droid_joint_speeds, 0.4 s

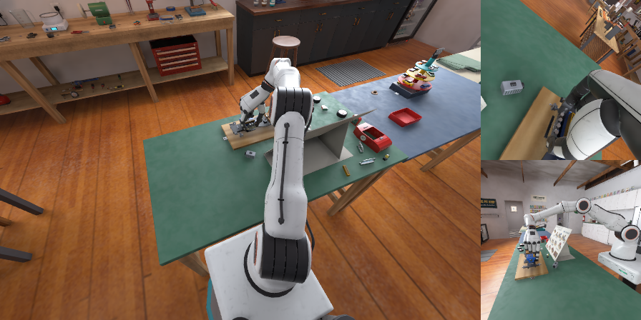R joints 30 54 55 -4 111 -160, 663 -216 88, 1 0 -100, 2 100 0, 27, tips 21 34 176, 22 102 178, 9 64 89, -15 61 79, -31 60 72. Torso joints 524. Base. Camera 11 125 733, 56 -24 -79, -39 -92 0

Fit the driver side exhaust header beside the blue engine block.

[0.00, 0.01, 0.03, 0.02, -0.05, 0.00, 0.92, 0.000, 0.000, 0.000, 0.000, 0.000, 0.000, 0.000, 0.000, 0.000, 0.000, 0.000, 0.000, 0.000, 0.000, 0.000, 0.000, 0.000, 0.000, 0.000]
